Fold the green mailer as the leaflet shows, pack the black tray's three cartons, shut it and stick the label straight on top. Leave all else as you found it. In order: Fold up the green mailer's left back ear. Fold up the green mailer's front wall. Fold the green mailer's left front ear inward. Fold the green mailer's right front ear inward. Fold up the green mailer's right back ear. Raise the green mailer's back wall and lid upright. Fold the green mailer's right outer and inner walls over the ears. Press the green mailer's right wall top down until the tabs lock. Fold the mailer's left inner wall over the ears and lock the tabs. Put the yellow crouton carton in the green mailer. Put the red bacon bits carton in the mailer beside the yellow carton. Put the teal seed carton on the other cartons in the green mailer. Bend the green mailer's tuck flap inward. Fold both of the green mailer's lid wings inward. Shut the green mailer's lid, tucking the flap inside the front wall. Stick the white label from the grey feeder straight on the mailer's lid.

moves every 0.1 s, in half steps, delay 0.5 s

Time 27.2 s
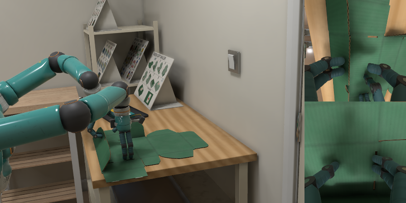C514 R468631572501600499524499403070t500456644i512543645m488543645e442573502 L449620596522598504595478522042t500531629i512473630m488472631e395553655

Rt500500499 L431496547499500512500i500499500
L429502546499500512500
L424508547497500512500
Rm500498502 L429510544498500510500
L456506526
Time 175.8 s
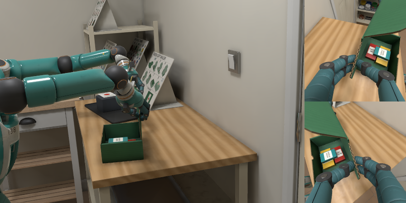C514 R485591554521571567595500470000t500491644i512504645m488508647e409548474 L480589623532571437411500455000t500509645i512496645m488492646e393562689

R490500499500538502500 L488502499500462500500
R488500501500538502500 L486502499500462502500
R486500503500538500500 L486502497500462502500
R484502503502538500500 L484502497500462500500
R484502505502540500500 L482502495500462500500
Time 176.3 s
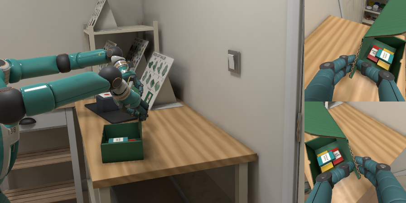C514 R484591554529571565592500460000t500491644i512504645m488508647e408554472 L480589623539571441417500445000t500509645i512496645m488492646e391560691

R483502509500540502500 L483502491500460502500
R481500511500536502500t500519490i500489494m500479489 L485502489500462502500m500519491
R481500515502534502500 L485502485500466500500
R482500519502530500500 L486502479500470500500
R484500523502526500500 L488500475500474500500
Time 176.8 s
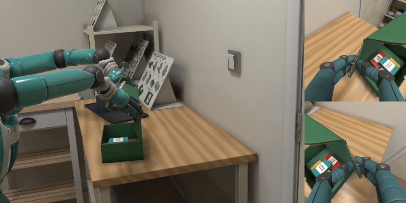C514 R481591555549571551573500431000t500491644i512503645m488509647e404547468 L477589622557571458440500420000t500509645i512496645m488491647e387554695

R488498525502524500500 L490500473500476500500
R490498529500520500500 L494500471500482500500t500483490i500515492
R492500529500514502500i500486492m500482491 L496500470500486500500
R494500530502510502500 L498500470500490500500i500517492m500515493
R498500528502508500500i500483491m500485493 L500500470500494500500
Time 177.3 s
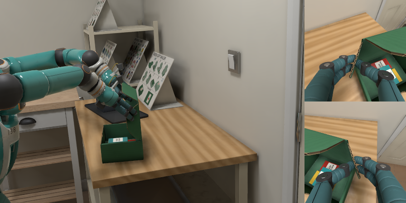C514 R476591557564571531545500410000t500492644i512504645m488508647e406545471 L473589619568571480471500404000t500508644i512495645m488491647e390553693

R498500520 Li500520491m500513494
Ri500480491m500487494 L499500484498502502500
hold
hold
R495502512t500516492i500484494m500490496 L497502484t500485492i500517493m500510496
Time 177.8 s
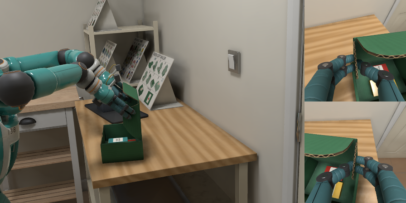C514 R475591562568571520529500404000t500492644i512508645m488505645e411545479 L472589614570570491487501401000t500508644i512492645m488495645e396553686

R491504513500494502500t500513494i500487495m500493497 L491504481t500488494i500514494m500507497
R477510512t500510496i500488496m500494498 L477512482t500491495i500513495m500505498
R465518509t500508496i500489496m500496498 L465518483500506500500t500493497i500512496m500503499
R457526507500494500500t500507497i500490497m500496499e497504490 L457528485500508500500t500494497i500512496m500502499
R457534507500492498500t500506497m500497499 L457536485500510500500t500495498i500511497e491510513
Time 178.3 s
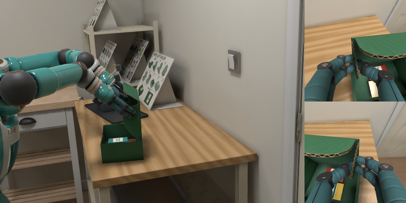C514 R475591563569570519527500404000t500492645i512509645m488505645e412546481 L473589613570571493490500401000t500508644i512491646m488495645e397553684

R459540505500488498500i500491497m500498499 L459542489500512500500t500495498m500501500
R464544501500488498500t500505497i500490497 L463544491500512498500t500496498i500511497
R472546500500488498500t500505498i500490497m500499499 L470546494500512498500m500499500
R478540498498486500500t500504498 L478540498502514498500t500496498
R488528497498488500500 L486528499502512500500
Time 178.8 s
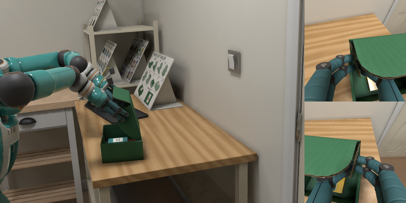C514 R468594563569569520528499404000t500491645i512510646m488506646e411546479 L465592611572569492488500401000t500508645i512489646m488494646e396555686

R496516498500492502500 L494516502500508502500t500497499m500504499
R498508500
R498506500t500504498i500493498m500499500 L500506498i500510497m500503499
R498508502t500501500i500498500m500499500
R492510501t500499500i500501500m500501500 Lt500496498
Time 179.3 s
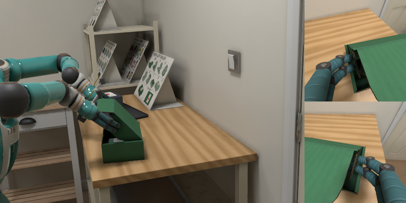C514 R460603562570567526536498407001t500491645i512511646m488506646e409551474 L457601611574566487481502402001t500509645i512488646m488493646e392559691

R472514500t500498500i500503500m500502500 L500504496
R452516496t500500499i500500499m500500499
R442514493t500499500i500500499m500500499 Li500510496
R445510482498496502500t500496500i500502499m500503499
R468494443485480507500t500487501i500513500m500515501e450456444
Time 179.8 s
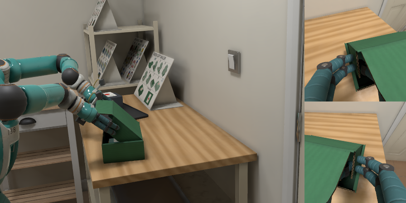C514 R459604561570566527538498407001t500490645i512510646m488506646e408552472 L457602612573566485478502402000t500510646i512490646m488495646e390560692

R493474411475464514500t500479500i500522500m500523501
R505448434470454520500t500477500i500523501m500525501
R510428479470452522500i500513500m500518500
R518408522468448522500t500491500 L500504500500502502500
R524400546466446521500
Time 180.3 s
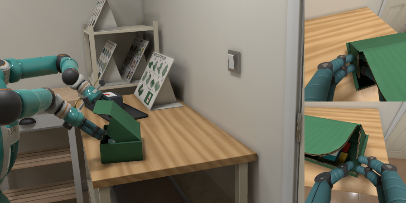C514 R447607557567568529542497409008t500487645i512515646m488509646e405554469 L457603612573566484478502403000t500510646i512492646m488494646e390560692

R525420564466446523500
R530448577464446523500
R533470587464446523500
R533480595466448521500
R525492592473456516500e546492648
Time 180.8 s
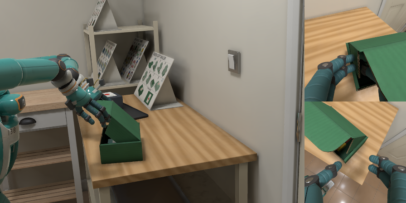C514 R449590549541586530577485438058t500462646i512537646m488537647e394534461 L457603612573567484477502403000t500511646i512492646m488495646e390560692

R515504585479464512500e527498633
R508516579481470511500
R502526570483476509500
R500518544492486503500
R501506514498496500500
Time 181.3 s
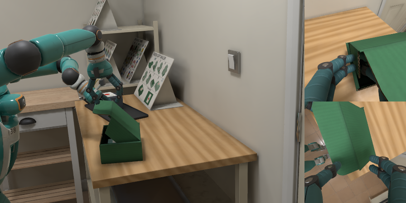C514 R457579571510599513599492487060t500461646i512538646m488538647e413528494 L457603612573567484477501403000t500511646i512492646m488495646e390560692

R502500498
hold
R500504500 Lt500493497i500509496m500503498
R497512492500502504500 Lt500486494i500514494m500508496
R495520484499504508500 Li500513494
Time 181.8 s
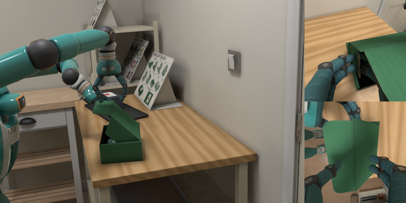C514 R458582588500600500600500509060t500461646i512538646m488538647e418530524 L457603612573567484477501403000t500511646i512493645m488495645e390560692

R495522486499502508500 L500504496t500496498i500504498m500502499
R496520494 L494508494500504500500t500502500i500499500m500498501
R498512500500500502500 L475512492t500503500i500498500m500497501
L454512492t500501500i500501500m500499500
L444510498t500502500i500499500m500498500
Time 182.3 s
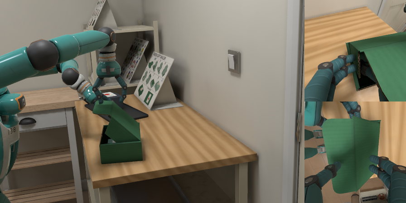C514 R457584586499600500600501508060t500461646i512538646m488538647e418530523 L457603612573567484477501403000t500510645i512493645m488496645e390560692

R500500500 L443510509498500504500t500506500i500494500m500491500
L456506551487494515500t500507500i500491500m500489501
L475502586472488526500t500505500i500493500e404458577
L500500580463486533500t500502500m500495501
L526502552459486535500
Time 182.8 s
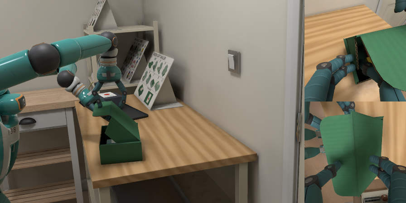C514 R456587585496600500600504507060t500461646i512538646m488538647e419533522 L450605610573567482475501403003t500513646i512490646m488494645e389561693

Rt500501499 L562508533455484539500i500500501
L592514529453482540500m500499500
L608516527453482538500
L611520521457484537500
L606522504466486529500
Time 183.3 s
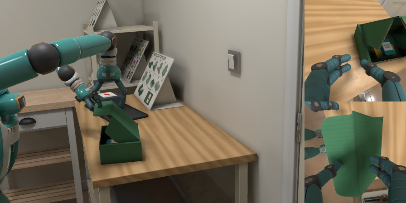C514 R456587585496600500600504507060t500461646i512538646m488538647e419532522 L442606624562574475484481403019t500519646i512482646m488484646e373555706

L603522488472488524500
Rt500500501 L600520476476490520500
Rt500499501 L590520451481492517500
L580520426487492511500
L564516405494494506500
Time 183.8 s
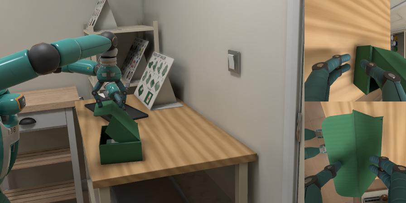C514 R456587585496600500600504507059t500461645i512538646m488538647e419532522 L468611631538576448514439422020t500519646i512482647m488482646e379561702

L546512399
L528512406
L513510419
L499508438
L492504455
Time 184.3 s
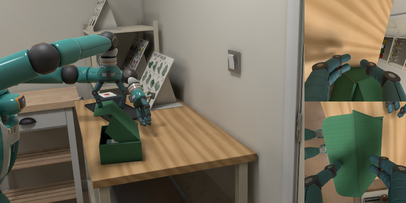C514 R457587585496600500600504507060t500461646i512538646m488538647e419532522 L492616617530571436530429436020t500519646i512482647m488482646e400571678

L492502477
hold
hold
L500502500
hold
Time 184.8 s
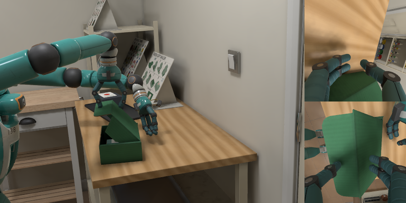C514 R456587585496600500600504507060t500461646i512538646m488538647e419532522 L496619595530571436531429436020t500519646i512482647m488482646e408572659

hold
hold
L500500498
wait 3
R494514496500498500500 L494500502500498500500
R487528491500494504500 L490500503500494500500
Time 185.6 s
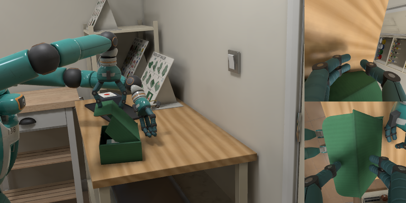C514 R456587585496600500600504507060t500461646i512538646m488538647e419532522 L495619593531571436531429436020t500519646i512482647m488482646e408572659

R485540491499494510500t500500499 L492500503
R486544497499498512500
R490542499500500498500
R494534500501500482500t500501500
R500524500502500478500 L500500500
R508522501502500480500t500502500
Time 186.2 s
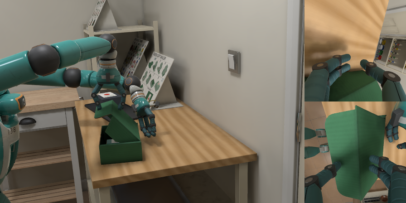C514 R455590584495600500599505509060t500461646i512538646m488538647e419534520 L494619594532571437532429437020t500519646i512482647m488482646e407572662

R516522501501500484500t500505500i500497500m500497500
R522520500501502488500t500506500i500496500m500495500
R524520500m500496500
R522518502i500497500
R516514501t500504500i500499500m500499500
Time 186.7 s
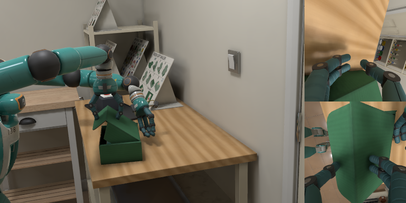C514 R453599584500600500599500510062t500459645i512538646m488538646e420537516 L494619594532571437532429437020t500519646i512482647m488482646e407572662

Ri500501500m500501500
Rt500503500
Rt500502500
R504504500500500498500
R506508500500500494500
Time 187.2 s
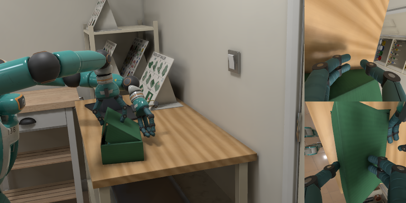C514 R457603584509600501599491510058t500459645i512535646m488535646e420538516 L494619594532571437532429437020t500519646i512482647m488482646e407572662

R506510498501500490500t500502500i500501500
R502516498501500484500
R496520498502500480500t500504500
R494524498501500482500t500506500i500499500m500499500e499492486
R494526498501500488500t500505500
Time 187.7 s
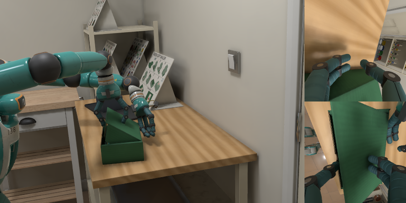C514 R458604584509600501599491510060t500458645i512535646m488536646e420539516 L494619594532571437532429437020t500519646i512482647m488482646e407572662

R492518497500500500500t500501500i500499500m500499500
R488512497499500512500t500499500i500501500m500500501 Lm500499501
R486512497499500518500t500498500i500501500m500501500
R486512497498500520500t500498500i500501500m500501500 Lm500499500
R484512497498500520500t500496500i500503500m500502500
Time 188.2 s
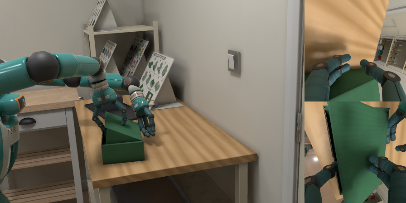C514 R457608584523597502597477511061t500458645i512536646m488536646e420538513 L494619594532571437532429437020t500519646i512482647m488482646e407572662

R484514499498502520500t500495500i500509500m500507500 Lm500500499
R486516499499500518500t500497500i500509500m500507500 Lm500501500
R490516499497500514500i500508501m500505501
R496516500499500510500
R498516500499500508500
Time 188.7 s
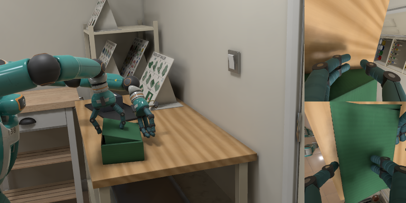C514 R454610583515599502598485511069t500455646i512540646m488542646e421539513 L494619594532571437532429437020t500519646i512482647m488481647e407573663

R500512500i500499500
R500508500i500497500m500499500
Ri500496500m500498500
Ri500496500
Ri500495500m500498500
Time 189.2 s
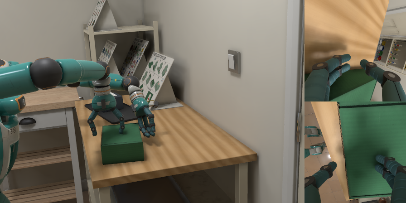C514 R451614583501600500599499510083t500451646i512552647m488551647e421543515 L494619594532571437532429437020t500519646i512482647m488482647e407572663

Ri500495500m500497501
R498500500t500502500i500494500m500495501 L502494502
R498468500t500503500i500494500m500494500 L509472511
R498432496t500503500i500494500m500495500 L517446519
R494418477t500502500i500495500m500495500 L512430529
R486430451t500502500i500495500m500495500 L503434538
R477442412t500502500i500495500m500495500 L494434552
R473452391t500503500i500495500m500495500e466464393 L487432563
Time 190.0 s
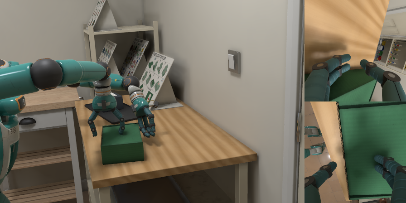C514 R451614583501600500599499510081t500451646i512549646m488550646e421543515 L494619594532571437532429437020t500519646i512482647m488482647e407572663

R480472422t500505500i500495500m500495500 L478432578
R492492471t500505500i500495500m500495500 L473436582
Rt500505500i500495500m500495500 L483460557
Rt500505500i500495500m500495500
Rt500505500i500495500m500495500
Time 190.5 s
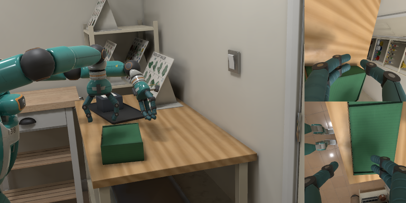C514 R449597575500600500599500510070t500455646i512540646m488542646e418534503 L496603602532571437532429437020t500519646i512482647m488482647e407564667

R500500498t500505500i500495500m500495500 L500500496
Rt500505500i500495500m500495500
Rt500505500i500495500m500495500
Rt500505500i500495500m500495500 L500502502
Rt500505500i500495500m500495500 L500502502
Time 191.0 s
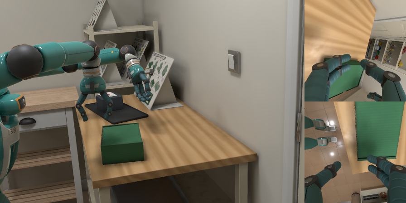C514 R445592563500600500599500510056t500461646i512533646m488535647e414531494 L491589619533571437532429437020t500519646i512482647m488482647e401558678

Rt500505500i500495500m500495500
Rt500505500i500495500m500495500
Rt500505500i500495500m500495500
Rt500505500i500495500m500495500
Rt500505500i500495500m500495500
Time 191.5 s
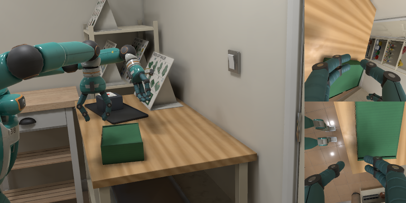C514 R445592562500600500599500510040t500469646i512525646m488527647e415531494 L491589619532571437532429437020t500519646i512482647m488482647e401558678

Rt500505500i500495500m500495500
Rt500505500i500495500m500495500
Rt500505500i500495500m500495500
Rt500505500i500495500m500495500
Rt500505500i500495500m500495500
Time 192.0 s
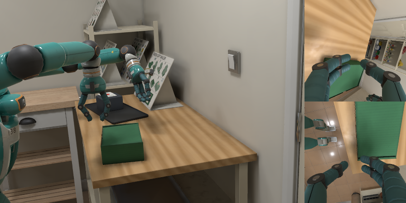C514 R445592562500600500599500510025t500477646i512518646m488520647e415531494 L491589619532571437532429437020t500519646i512482647m488482647e401558678

Rt500505500i500495500m500495500
Rt500505500i500495500m500495500 Lt500507502i500493502m500493502
Rt500505500i500496500m500495500 Lt500521505i500476505m500476505
Rt500505500m500496500 Lt500542503i500460503m500460503
Rt500502499i500498499m500498499 Lt500546498i500458498m500458498
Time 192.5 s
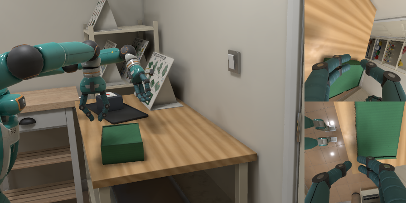C514 R445592562500600500599500510010t500485646i512511647m488513647e415531494 L491589619532571437532429437020t500519646i512482647m488482647e401558678

Rt500503499i500497499m500497499 Li500469495m500469495
Rt500503499m500497499 Lt500516496i500480495m500480495
Lt500508497
Lm500495499
R500498498500502500500 L498500506500498502500t500498499i500503500m500503500
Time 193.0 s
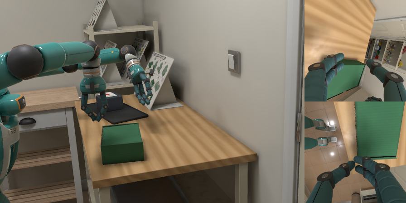C514 R445592562500600500599500510000t500492646i512505647m488506647e415531494 L491589619532571437532429437064t500541651i512460652m488460652e401558678

R496478476506522498500 L479502538495480518500t500488500i500512500m500512500
R492456449514546497500 L454504577487460535500t500487500i500512500m500512500e455484563
R488460423518556497500 L440504596484452545500t500489500i500511500m500511500
R486480405520558500500 L438502599484450545500t500493500i500511500m500511500
R489498393520558504500 L438510597486450545500t500495500i500511500m500511500
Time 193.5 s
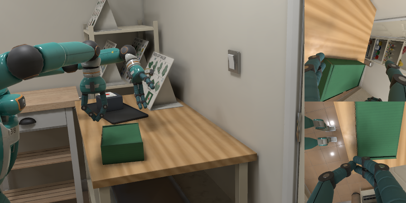C514 R445592562500600500599500510000t500494645i512503646m488504646e415531494 L491589619532571437532429437126t500574646i512427647m488427647e401558678

R489498391520558506500 L440506598486448545500t500495500i500511500m500511500
R487498393519558508500 L440504600486446545500t500494500i500511498m500511498
R484500396519556510500 L440504598487448543500t500493500i500511493m500511493
R487500393521556510500 L440504600489446543500t500491499i500512487m500512487
R487500393521556512500 L442504596489446541500t500491497i500512486m500512486
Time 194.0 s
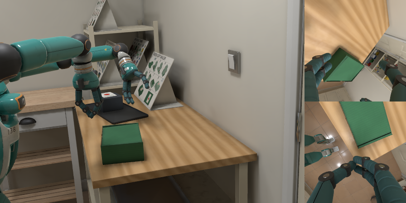C514 R443585547504599512596500471000t500494645i512503646m488504646e404528475 L480590638531574441570440462099t500560646i512443647m488443647e390554693

R487500391521556514500 L442504600489444541500t500491494i500504493m500504493
R487502393521554516500 L440506600489444539500t500491491i500503496m500504496
R486502395523554518500 L440504600489444539500t500488487i500502498
R486502401523550518500 L440504598489444537500t500489494i500502499m500502499
R491500435515532511500 L442506596489444537500t500502501
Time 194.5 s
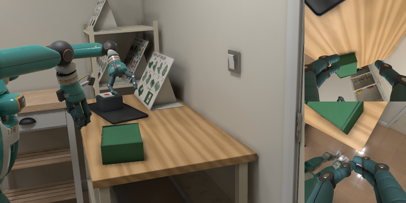C514 R440585519508596528567515427000t500494645i512503646m488504646e380531452 L464591665528579446596473511070t500550646i512462640m488462640e372549706

R496500476 L442506598491444537500t500502499
L442506600491442535500t500500496
R502500502 L442504600491440533500t500496496i500501499m500501499
L440504600491440533500t500495499i500505498m500505498
L440504598493440534500t500501500i500500499m500500499
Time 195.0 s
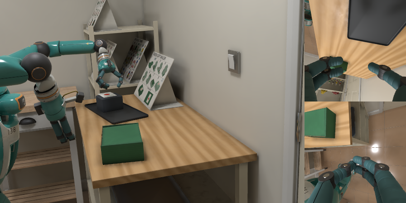C514 R436585493512591541524537410000t500494645i512503646m488504646e358533443 L449592690526583451582507556047t500534634i512469631m488470631e357544712

L440506598493440534500t500500499i500501500m500501500
L442504598493440532500i500498501m500498501
L442504598493438532500
L444506594496440530500
L465504559499462518500i500499500m500499500
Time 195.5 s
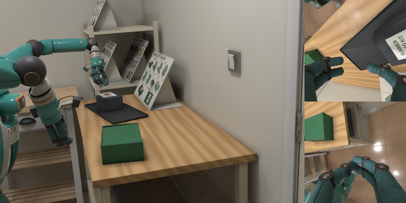C514 R436585487512589544514542410000t500494645i512503646m488504646e356533442 L431594720523587457528537589043t500531631i512471630m488471630e349542714

L486500521
L498500502500500502500
hold
hold
hold
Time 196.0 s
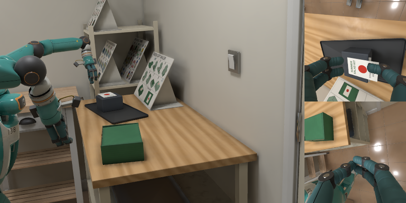C514 R436585487512589544514542410000t500494645i512503646m488504646e356533442 L415595746519591463464542583043t500531630i512471631m488471631e352545714

hold
L502498500
hold
L502500498
hold
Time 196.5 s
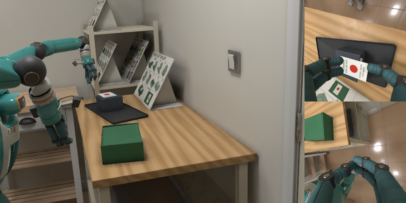C514 R436585487512589544514542410000t500494645i512503646m488504646e356533442 L413596749519591463458541581044t500531630i512470631m488470631e354546713

hold
hold
hold
B503503499
B509510496
B517518492
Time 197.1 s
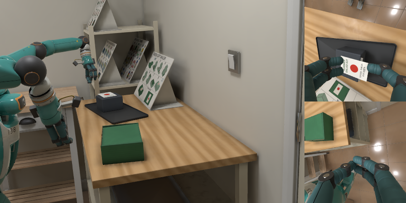C514 R436585487512589544514542410000t500494645i512503646m488504646e356533442 L414596749519591464458541581044t500531630i512470631m488470631e354545713

L506506506 B521522489
B521522490
B515516493
hold
hold
hold
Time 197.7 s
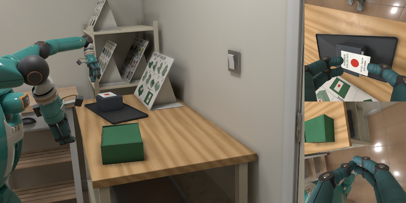C514 R437585489513589544513542410000t500494645i512503646m488504646e358533446 L418595751519591464459541582044t500531630i512470631m488470631e359545717

hold
hold
hold
hold
hold
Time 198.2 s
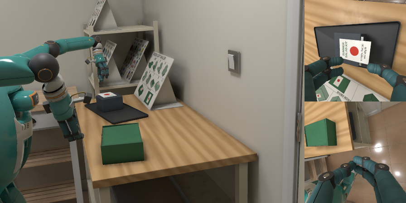C514 R442585495514589543511542410000t500494645i512503646m488504646e361533453 L428595757517591463461541582044t500531630i512470631m488470631e368546724

hold
hold
hold
hold
hold
